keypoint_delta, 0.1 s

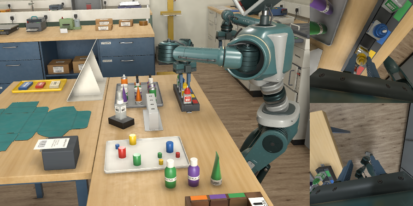R 409 459 2023, 0 100 0, 99 0 15, 52. L 140 555 1688, 1 100 0, 94 -1 35, 29. Base. Camera 650, -1 36 93, 100 2 0

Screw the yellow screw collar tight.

R500500500 L500500500474500482526500518 B500500500
